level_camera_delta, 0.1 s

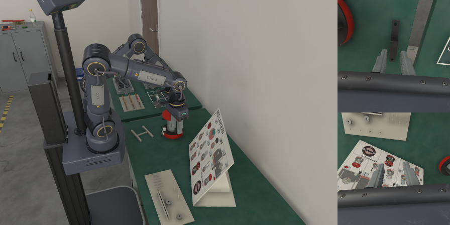R 28 672 939, 0 100 0, -49 0 87, 39. L 2 909 1496, 0 100 0, -35 0 94, 27. Base. Camera 983, -1 53 85, 100 1 0

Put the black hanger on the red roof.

R500500500500500500500 L500506500
